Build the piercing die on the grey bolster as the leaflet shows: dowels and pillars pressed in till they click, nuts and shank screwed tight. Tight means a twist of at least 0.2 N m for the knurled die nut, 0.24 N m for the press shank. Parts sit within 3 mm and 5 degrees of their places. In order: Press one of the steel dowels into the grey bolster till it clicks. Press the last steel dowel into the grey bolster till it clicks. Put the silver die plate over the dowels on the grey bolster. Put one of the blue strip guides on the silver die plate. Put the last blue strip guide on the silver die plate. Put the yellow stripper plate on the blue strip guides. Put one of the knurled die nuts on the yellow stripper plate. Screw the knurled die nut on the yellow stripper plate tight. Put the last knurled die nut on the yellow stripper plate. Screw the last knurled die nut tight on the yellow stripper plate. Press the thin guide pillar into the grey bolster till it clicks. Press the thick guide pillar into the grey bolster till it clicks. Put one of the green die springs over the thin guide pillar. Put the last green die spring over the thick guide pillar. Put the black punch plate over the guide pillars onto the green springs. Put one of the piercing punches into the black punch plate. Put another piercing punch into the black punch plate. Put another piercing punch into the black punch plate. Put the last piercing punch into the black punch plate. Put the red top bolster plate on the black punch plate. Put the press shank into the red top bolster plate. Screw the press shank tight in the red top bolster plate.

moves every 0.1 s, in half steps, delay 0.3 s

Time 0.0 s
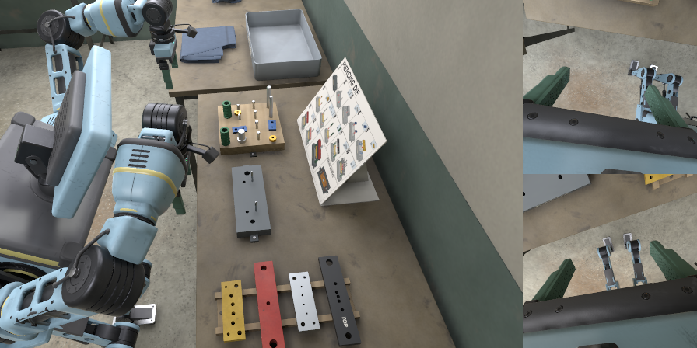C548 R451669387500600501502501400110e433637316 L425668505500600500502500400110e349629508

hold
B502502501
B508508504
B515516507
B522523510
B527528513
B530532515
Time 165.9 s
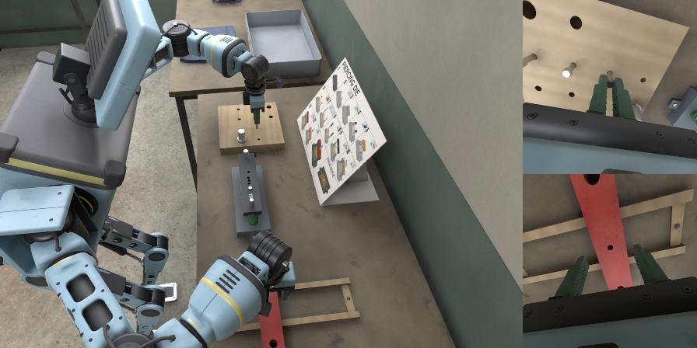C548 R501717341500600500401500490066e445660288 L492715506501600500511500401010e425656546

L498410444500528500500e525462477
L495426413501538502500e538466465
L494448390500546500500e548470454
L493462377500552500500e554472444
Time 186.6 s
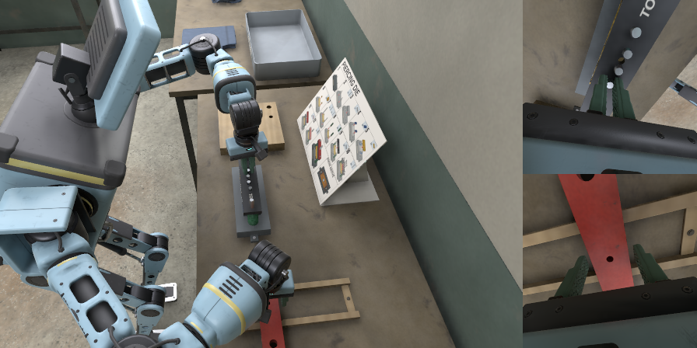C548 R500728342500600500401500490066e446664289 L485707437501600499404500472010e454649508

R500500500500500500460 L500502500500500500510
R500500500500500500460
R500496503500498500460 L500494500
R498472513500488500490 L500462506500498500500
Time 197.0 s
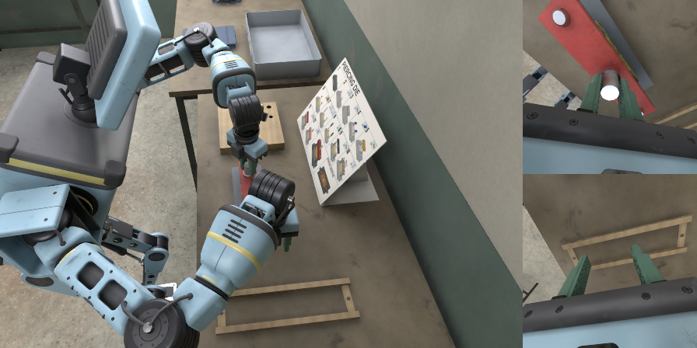C548 R502690360500600500599500510060e457653300 L486696428500600500564500423024e454636499

L499502498500614500500
L497502500500612500500
L497502500500612500500e503514503
L497502500501614502500
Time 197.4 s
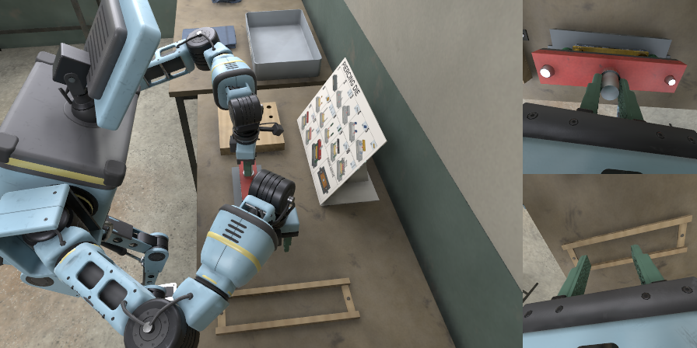C548 R502690360500600500599500511060e457653300 L486696428501600500485500401024e455639500

L499502498501614502500e503514500
L497502500501614502500
L497502500501614502500e503510500
L497502500501614502500
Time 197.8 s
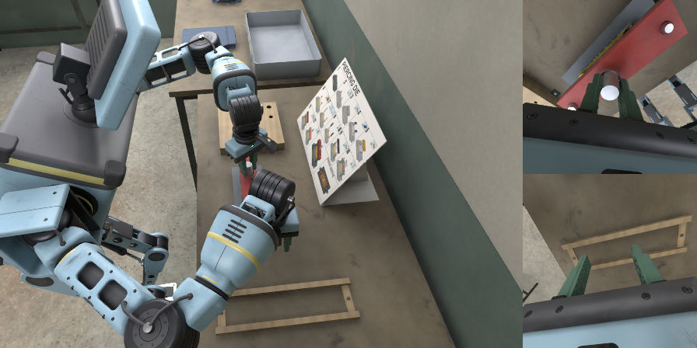C548 R502690360500600500599500510060e457653300 L486696428501600500417501445024e456643500

L497502500501608502500
L497502500501582502500e502508499
L497502500501554502500
L497502500501540502500
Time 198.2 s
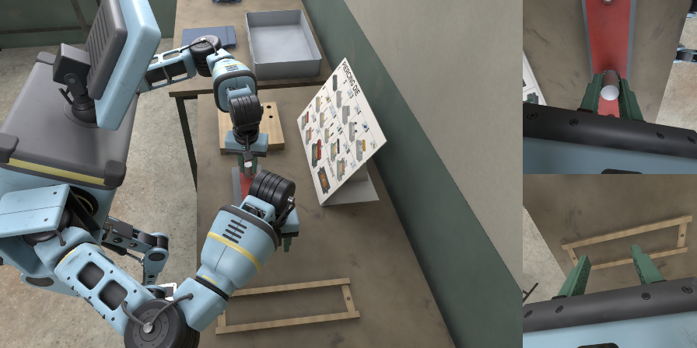C548 R502690360500600500599500510060e457653300 L486696428501600499403501524024e456645500

L497502500501538502500
L497502500501538502500
L497502500501538502500e500496497
L497502500501536502500
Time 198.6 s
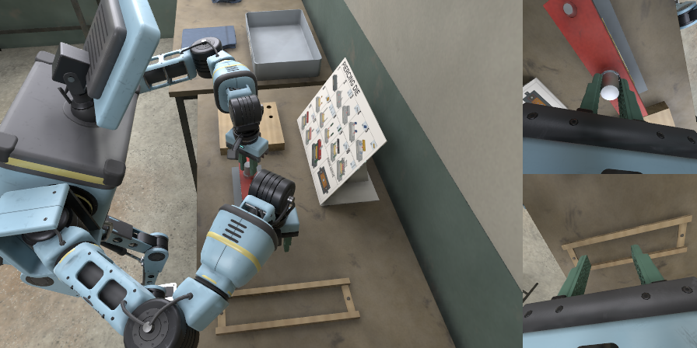C548 R502690360500600500599500510060e456653300 L486696428501600499421501561024e457647500

L497502500501536502500
L497502500501538502500
L497502500501538502500
L497502500501538502500
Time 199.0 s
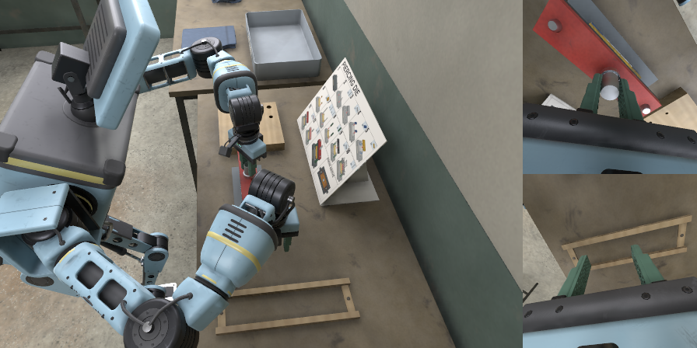C548 R502690360500600500599500510060e456653300 L486696428501600499440501580024e457647500

L497502500501542502500
L497502500501568502500
L497502500501596502500e500502500
L497502500501610502500
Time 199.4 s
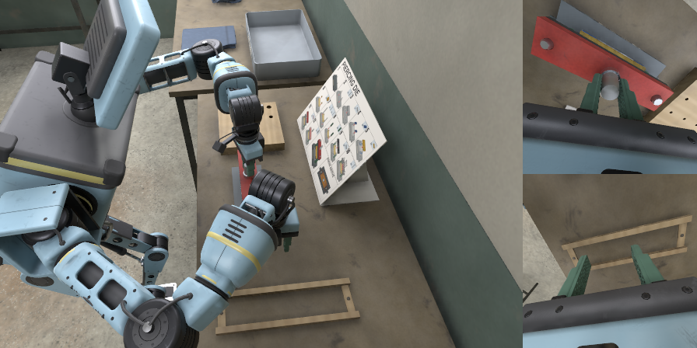C548 R502690360500600500599500510060e456653300 L486696428501600499466501594024e457648500

L497502500501608502500
L497502500501582502500
L497502500501554502500
L497502500501540502500e500500500
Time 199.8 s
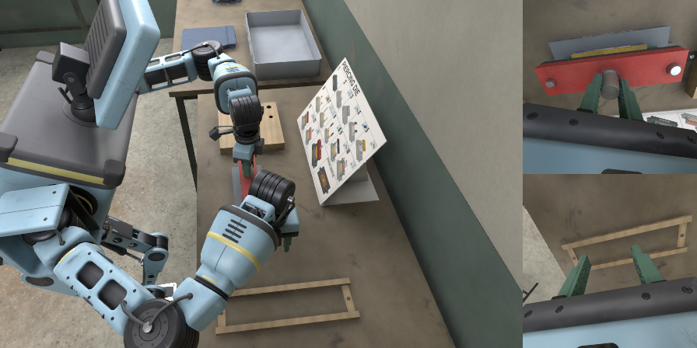C548 R502690359500600500599500510060e456653300 L486696428501600499534500594024e457649500

L497502500501538502500
L497502500501538502500
L497502500500534500500
L497502500500522500500
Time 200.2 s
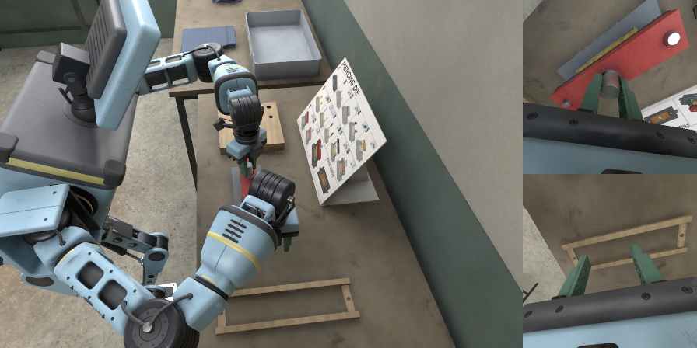C548 R502690360500600500599500510060e456653300 L486696428500600499569500573024e457651500

hold
hold
L500498500
hold
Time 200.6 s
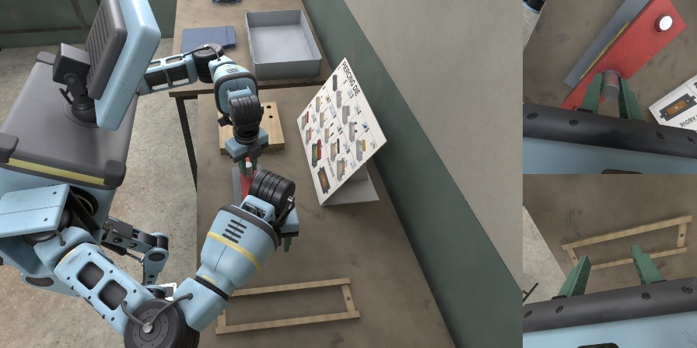C548 R502690359500600500599500510060e457653300 L486696428501600499582500557024e457651500

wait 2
L498500501500454500510
L498502501502406499500
L498502501503386500500e498494501
L498504501500382500500
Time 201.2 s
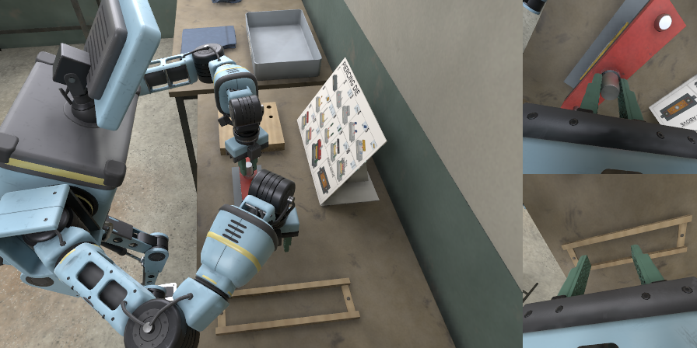C548 R502690360500600500599500510060e457653300 L486696428500600499580500560024e457651500

L497504500500382500500e498490501
L498502501501382502500
L500498500503382500500
L500500500502380499500e499486498
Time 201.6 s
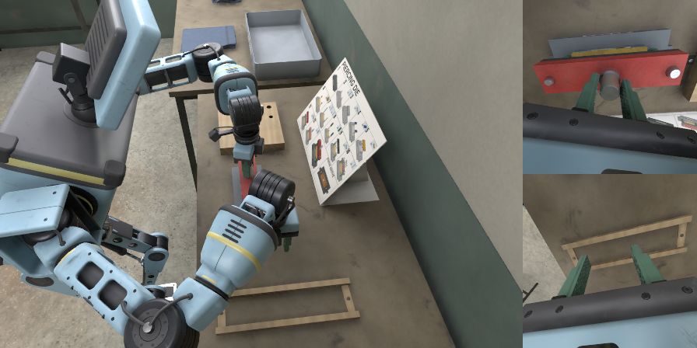C548 R502690360500600500599500511060e457653300 L486697428501600499509501600034e457651500

L502500499500382500500
L500498500500382500500
L500500500500382500500e499486498
L500500500502382499500
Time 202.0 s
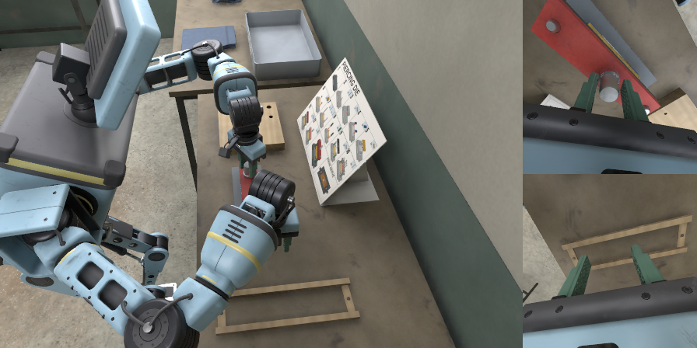C548 R502690359500600500599500510060e457653300 L486697428501600500429500571034e457649500

L500500500500382500500
L500500500500382500500e498490501
L501500502500382500500
L500498500500382500500e497484497
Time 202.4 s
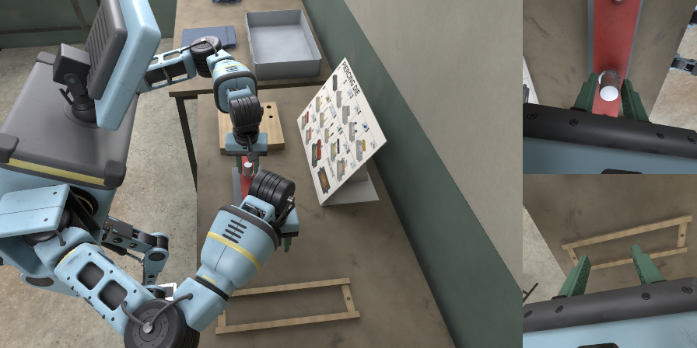C548 R502690359500600500599500510060e457653300 L486697428500600500400500491034e457646500

L500500500500382500500
L500500500500380500500
L502500499500380500500e496480498
L500500500502382499500
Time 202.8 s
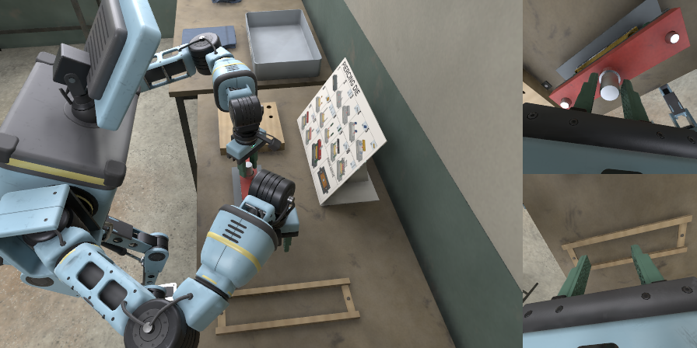C548 R502690360500600500599500510060e457653300 L486697428500600500443500418034e456644500

L500498500502382499500
L500500500500382500500
L500500500499382498500e494480500
L500500500499382498500
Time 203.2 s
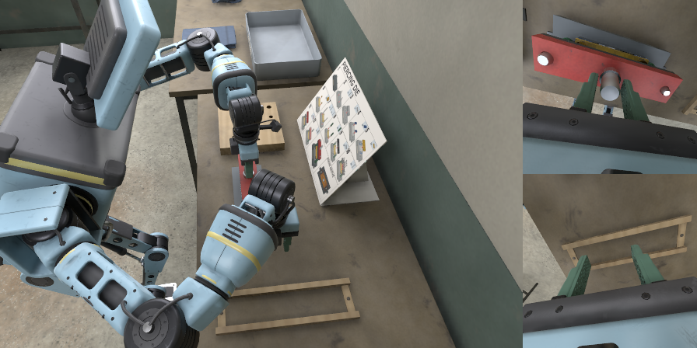C548 R502690360500600500599500510060e457653300 L486697428500600500527500404034e455640499

L500498500500382500500
L500500500500386500500e495480497
L500500500500426500500
L500500500500472500500
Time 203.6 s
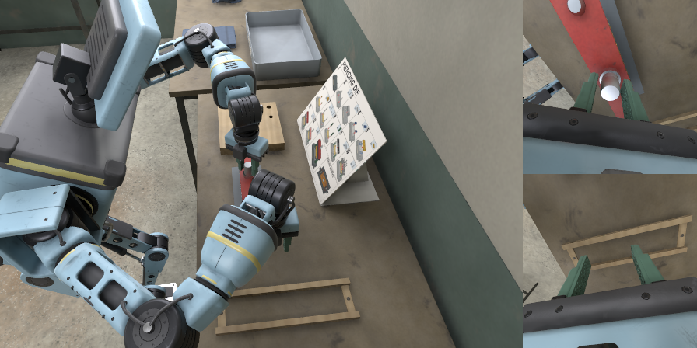C548 R502690360500600500599500511060e457653300 L486697428501600500591499459034e455637499

hold
hold
hold
hold
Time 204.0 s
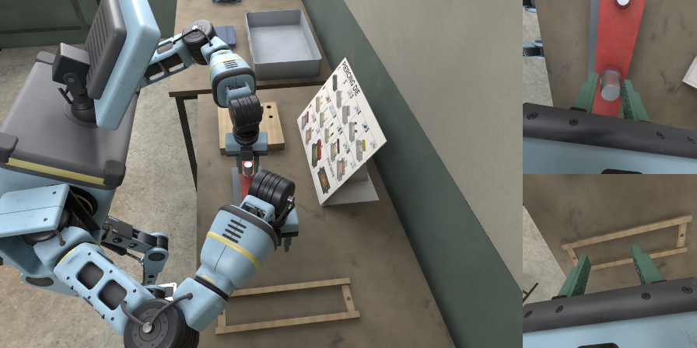C548 R502690360500600500599500510060e457653300 L486697428500600500600500502034e454634499

L500500500500548500466
L500500500500598500500
L500500500500618500500e506518500
L500500500500618500500
L500500500500618500500
L500502500500618500500e504516502
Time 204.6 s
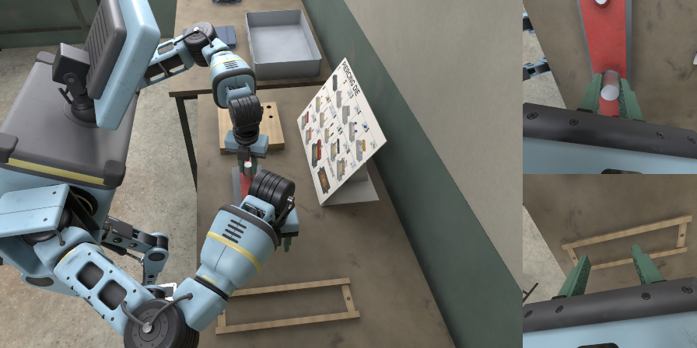C548 R502690359500600500599500510060e457653300 L486697428500600500595500468024e455636499

L500502500500620500500
L500502500501620502500
L500502500501618502500e503514500
L500502500501618502500
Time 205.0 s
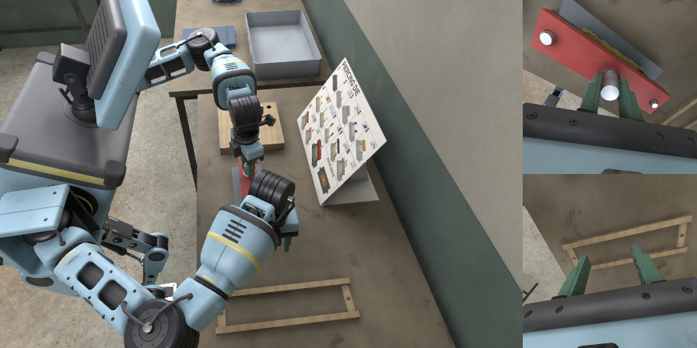C548 R502690360500600500599500510060e457653300 L486697428501600500536500407024e455640500

L500502500501620502500
L500502500501620502500e503512500
L499502498501618502500
L499502498501618502500e502508499
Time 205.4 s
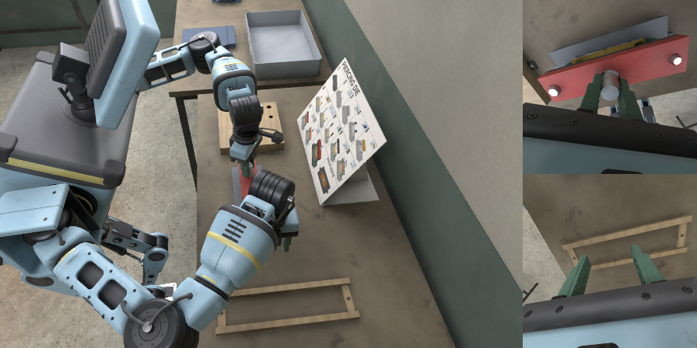C548 R502690360500600500599500510060e456653300 L486697428501600500451500413024e456643500

L499502498501620502500
L499502498501620502500
L499502498501620502500e502508499
L499502498501618502500
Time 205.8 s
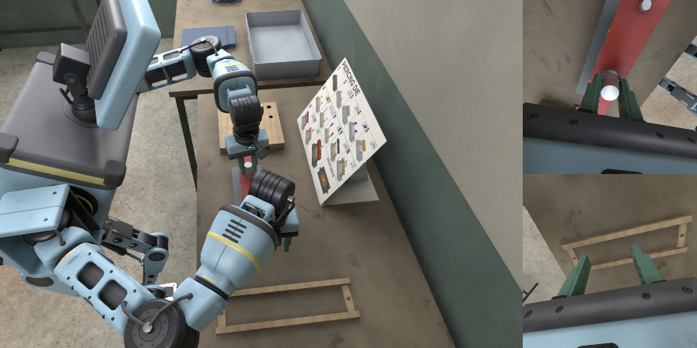C548 R502690360500600500599500510060e457653300 L486697428501600499402501482024e456646500

L497502500501618502500
L497502500501620502500e502510499
L497502500501620502500
L497502500500618500500e500504500
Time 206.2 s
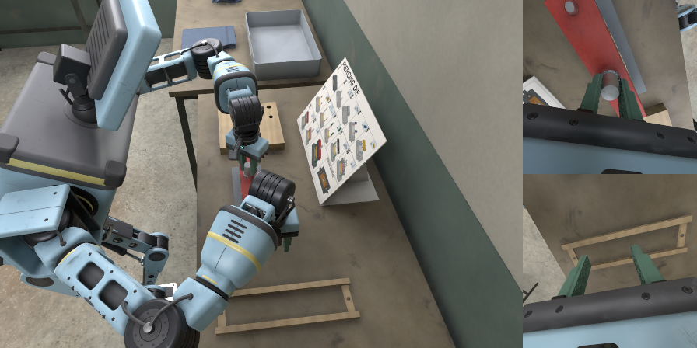C548 R502690360500600500599500510060e457654300 L486697428501600499423501564024e457648500

L497502500500618500500
L497502500501620502500
L497502500501620502500e502510499
L497502500500612500500
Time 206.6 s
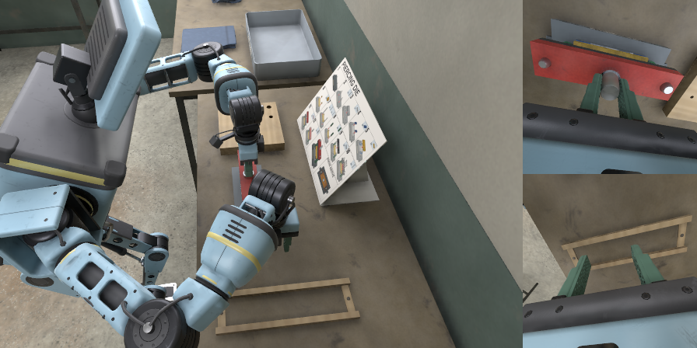C548 R502690359500600500599500510060e457653300 L486697428501600499500501600024e457650500

L497502500500570500500
R500498500 L498502501501526502500
hold
hold
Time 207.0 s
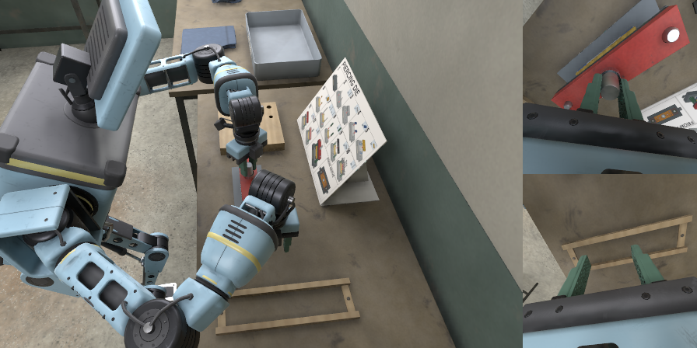C548 R502690359500600500599500510060e457654300 L486697428501600500576500565024e457652500

L498502501500450500510e498490501
L497502500500402500500
L498502501500382500500
L500500500501380502500e500492497
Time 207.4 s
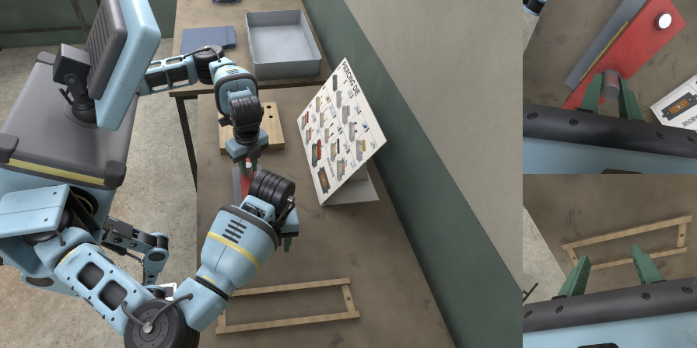C548 R502690359500600500599500510060e457653300 L486697428501600500583500555024e458652500

L500498500501380502500
L500500500502382499500
L500500500502382499500e497486503
R500500500 L500500500500380500500
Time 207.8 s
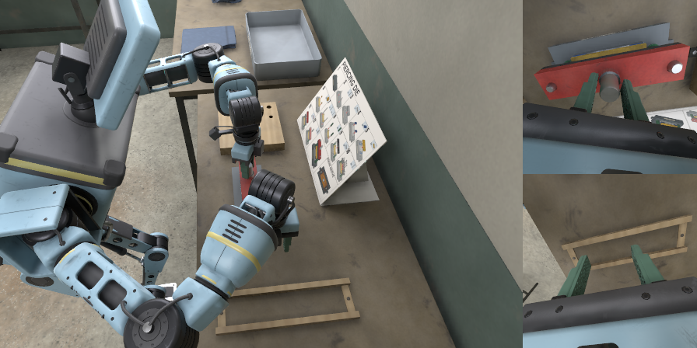C548 R502690359500600500599500510060e456653300 L486697428500600499519500598034e457651500

L502498499500380500500
L500502500500382500500e500492497
L500500500502382499500
L500500500502382499500
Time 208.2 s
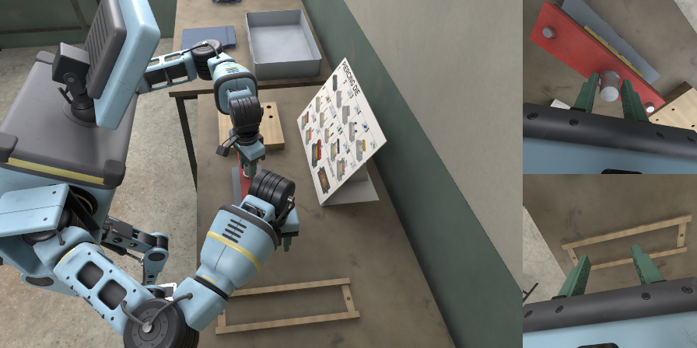C548 R502690359500600500599500510060e456653300 L486697428500600500437500577034e457648500

L500498500500382500500e497486503
L500500500500380500500
L500500500500380500500
L502500499500382500500e498488501
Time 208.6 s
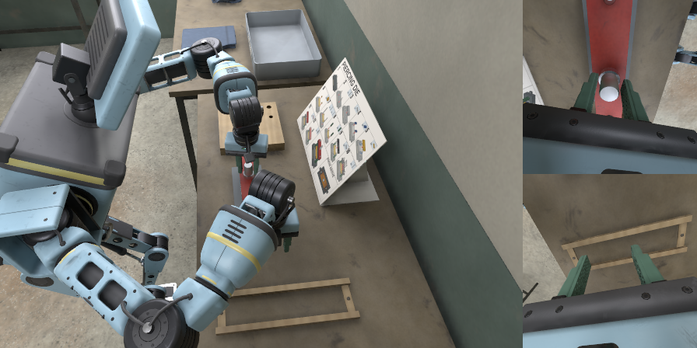C548 R502690359500600500599500510060e456653300 L486697428501600500400501501034e457647500

L500498500500382500500
L500498500500382500500e496480498
L500502500500382500500
L500500500502380499500
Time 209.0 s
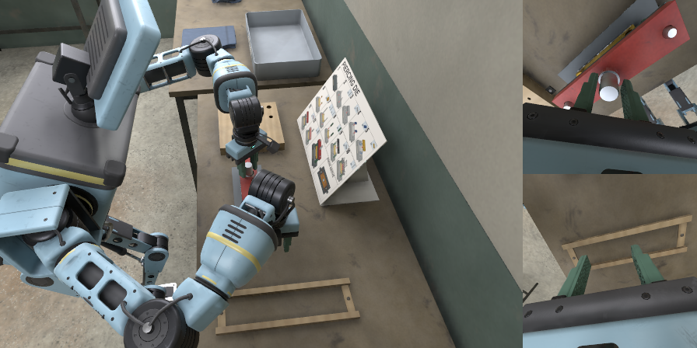C548 R502690359500600500599500510060e456653300 L486697428500600500436500423034e456644500

L500500500500380500500e496484501
L500500500499382498500
L500498500500382500500
L500500500500382500500e496482495
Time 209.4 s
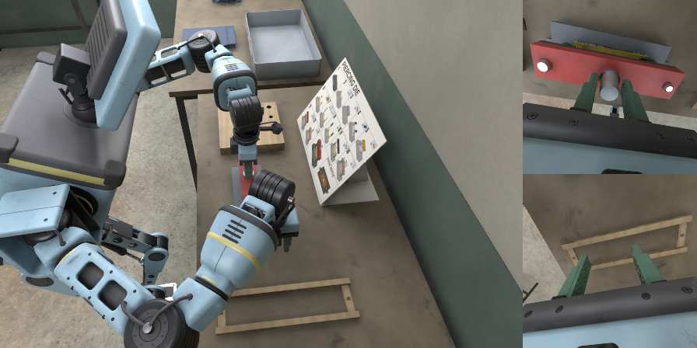C548 R502690359500600500599500510060e456653300 L486697428500600500518500402034e456641499

L502500499500380500500
L500498500500388500500
L500500500500430500500
hold
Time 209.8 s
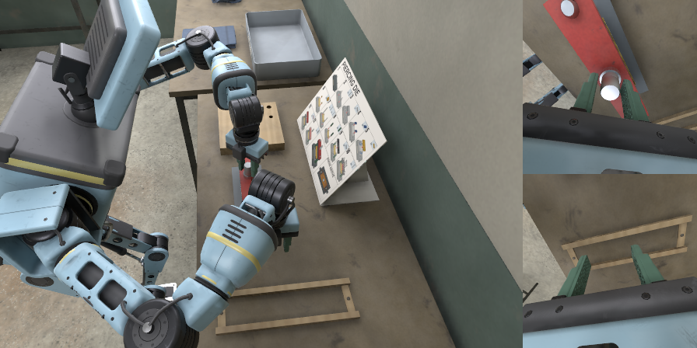C548 R502690359500600500599500510060e456653300 L486697428500600500587500451034e455637499

L500500500500496500500
hold
hold
L500500500500550500466e500500500
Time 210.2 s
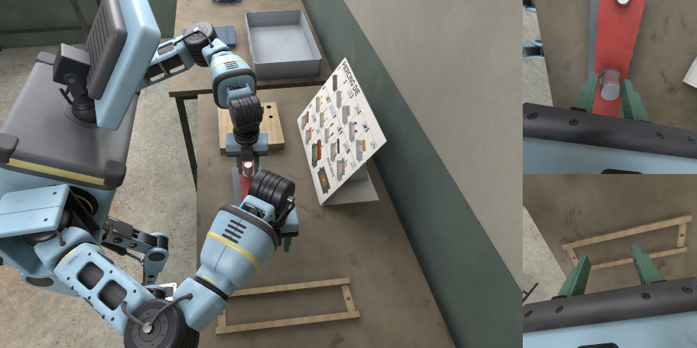C548 R502690359500600500599500510060e457653300 L486697428500600500600500502034e454636499

L500500500500598500500
L500502500500618500500
L500502500500618500500e504518505
L500502500500620500500
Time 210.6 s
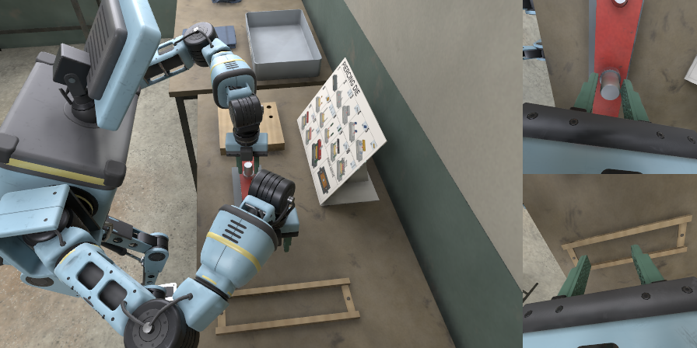C548 R502690359500600500599500510060e457653300 L486697428500600500599500489034e454636499

L500502500500620500500
L502502499500620500500e504516499
L502502499500618500500
L502502499500618500500e503512500
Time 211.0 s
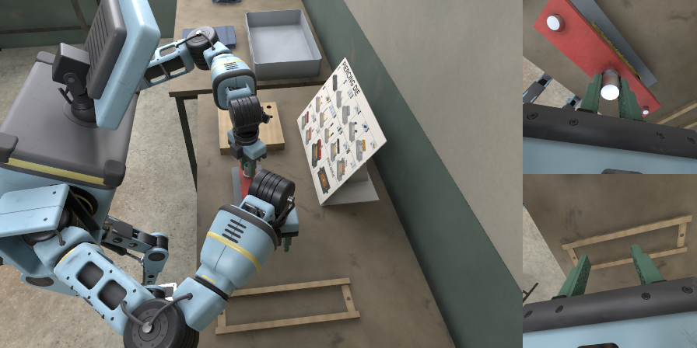C548 R502690359500600500599500511060e456653300 L486697428500600500555500417024e455639499

L502502499500620500500
L502502499500620500500
L500502497501620502500e503512497
L500502497501620502500
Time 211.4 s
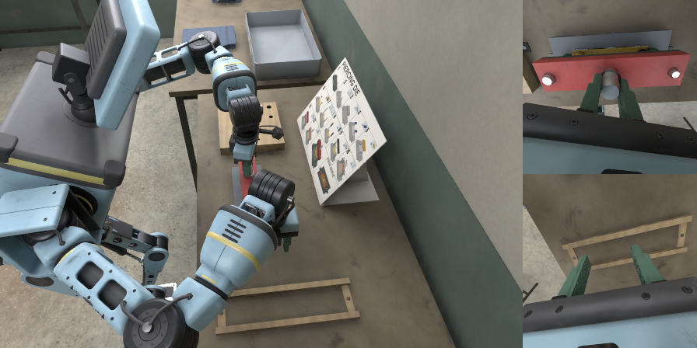C548 R502690359500600500599500511060e456653300 L486697428501600500471500404024e456643500

L500502497501620502500e502508499
L500502497501618502500
L500502497501618502500
L499502496501620502500e503512495
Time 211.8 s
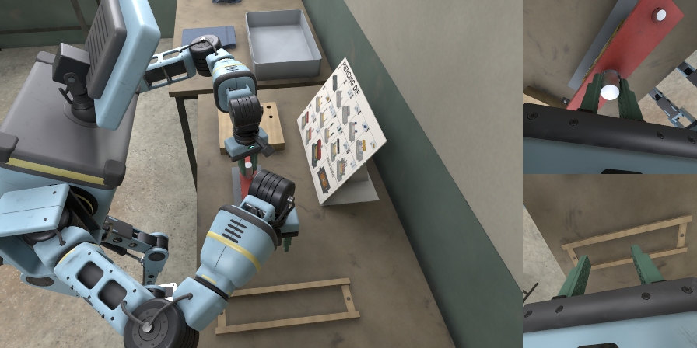C548 R502690360500600500599500510060e456653300 L486697428501600500408501462024e456646500

L497502497501620502500
L497502497501620502500e502506496
L497502497501620502500
L497502497501620502500e502506496
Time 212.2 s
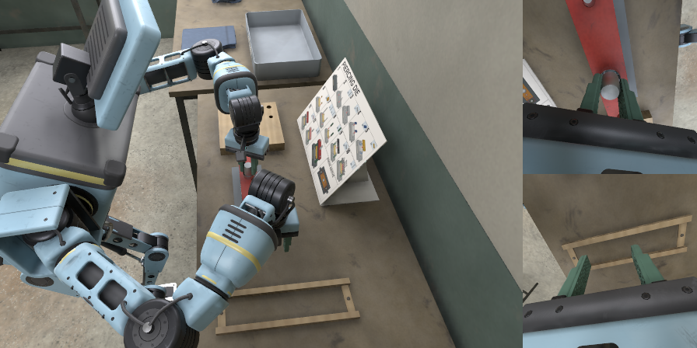C548 R502690359500600500599500510060e456653300 L486697428501600499411501546024e457648500

L496502498501620502500
L496504498501620502500
L497504500501620502500e500504500
L497504500501618502500
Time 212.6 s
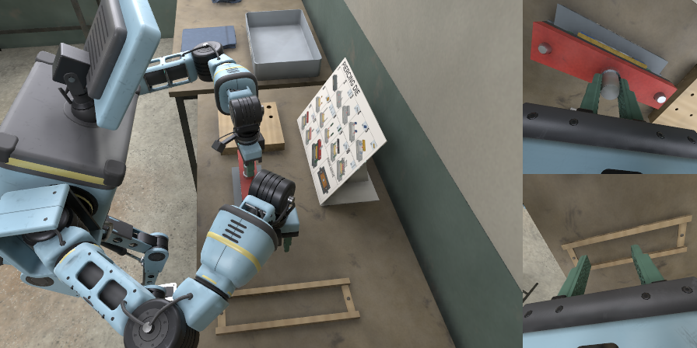C548 R502690359500600500599500510060e456653300 L486697428501600499479501598024e457650500

L497502500501610502500
L497502500501570502500
L497502500501528502500
hold
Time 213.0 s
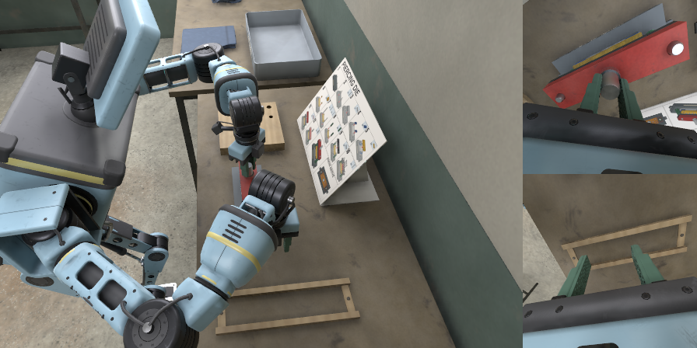C548 R502690359500600500599500510060e456653300 L486697428501600499562500578024e457651500

hold
L498502501501450502510e500494500
L498502501501402502500
L497502500501382502500
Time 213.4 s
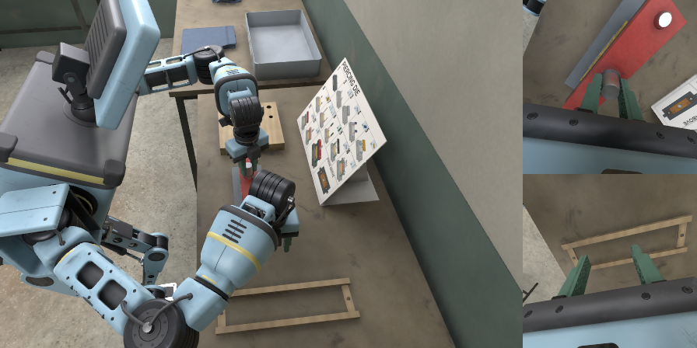C548 R502690359500600500599500510060e456653300 L486697428501600499584500555024e457653500

L500498500502380499500e499486498
L500500500502380499500
L500500500500380500500
L500502500500382500500e498492501
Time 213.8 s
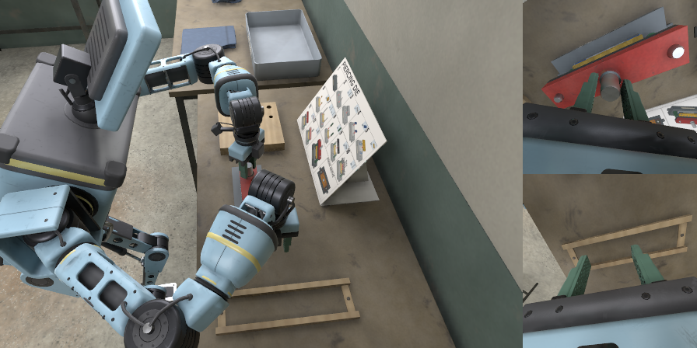C548 R502690359500600500599500510060e457654300 L486697428500600500541500591034e457652500

L500500500500382500500
L500498500502380499500
L500500500500380500500e499486498
L500500500500382500500
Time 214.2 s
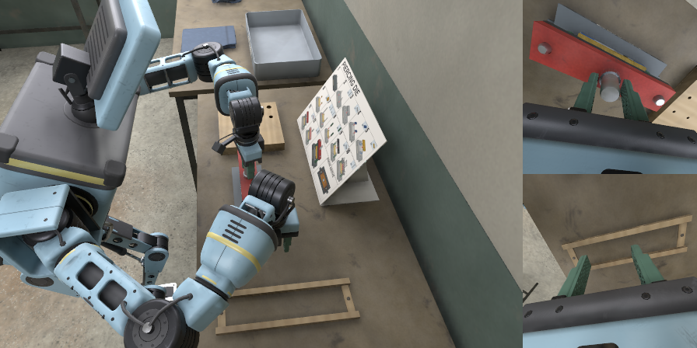C548 R502690359500600500599500510060e456653300 L486697428500600500456500590034e457650500

L500500500500382500500
L500500500500382500500e500492497
L502500499502380499500
L500500500500380500500e499486498
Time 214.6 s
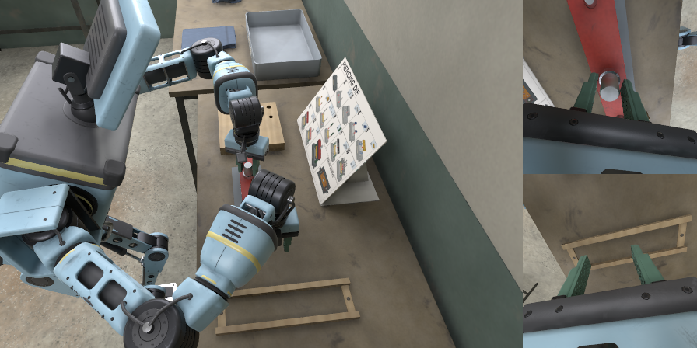C548 R502690359500600500599500511060e456653300 L486697428500600500403500523034e457647500

L500500500500382500500
L501498502500382500500
L500500500500380500500e497484497
L500500500500380500500
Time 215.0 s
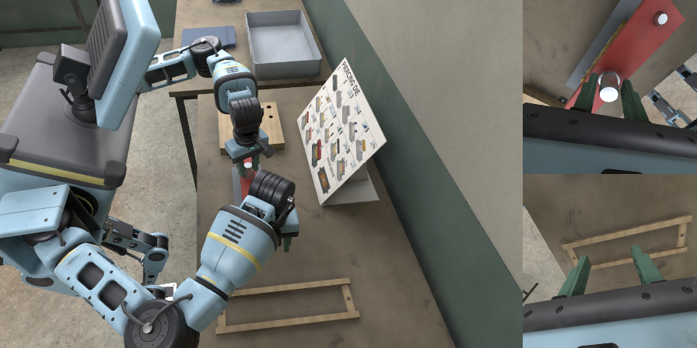C548 R502690359500600500599500510060e456653300 L486697428500600500420500440034e457645500

L499500498500382500500
L500500500500382500500e496484501
L500500500502382499500
L502498499502380499500
